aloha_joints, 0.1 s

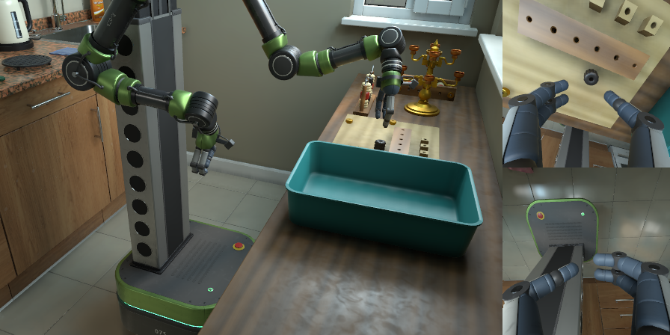R joints -4 -46 130 40 -91 91, 142 -147 742, -13 -1 -99, 6 -100 1, 19, tips 0 -19 130, 12 18 131, -12 17 130. L joints 2 25 88 39 -99 116, 621 176 876, -1 1 -100, 28 -96 -1, 52, tips 0 35 146, 12 -34 147, -12 -33 146. Torso joints 583. Base. Camera 680 -1215 1376, -30 83 -46, 94 35 3
[0.041, 0.433, 1.542, 0.678, -1.733, 2.016, 0.41, 0.000, 0.035, 0.146, 0.012, -0.034, 0.147, -0.012, -0.033, 0.146, -0.071, -0.801, 2.269, 0.694, -1.583, 1.594, 0.15, 0.000, -0.019, 0.130, 0.012, 0.018, 0.131, -0.012, 0.017, 0.130, 0.583, 0.000, 0.000, 0.000]

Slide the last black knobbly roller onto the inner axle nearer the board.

[0.022, 0.437, 1.418, 0.694, -1.686, 1.888, 0.41, 0.000, 0.035, 0.146, 0.012, -0.034, 0.147, -0.012, -0.033, 0.146, -0.073, -0.801, 2.269, 0.694, -1.582, 1.595, 0.15, 0.000, -0.019, 0.130, 0.012, 0.018, 0.130, -0.012, 0.018, 0.130, 0.583, 0.000, 0.000, 0.000]
